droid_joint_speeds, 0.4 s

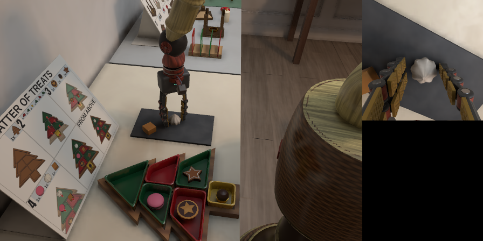R joints 5 35 30 95 0 20 41, 561 -44 813, -1 0 -100, -71 -70 1, 53. Torso joints 292. Camera 226 685 1481, 30 -70 -65, -92 -40 1

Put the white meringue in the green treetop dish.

[0.00, 0.00, 0.00, 0.00, 0.00, 0.00, 0.00, 0.73, 0.000]
